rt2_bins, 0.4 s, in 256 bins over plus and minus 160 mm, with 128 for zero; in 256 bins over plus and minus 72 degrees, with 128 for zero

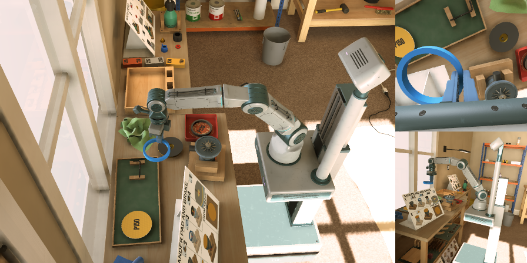R 632 81 301, 0 -1 -100, -30 -95 1, 7. Base. Camera 578 1077 1530, -6 -64 -77, -100 7 2

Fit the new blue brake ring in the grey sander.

0 68 90 141 129 128 138 255 128 128 128
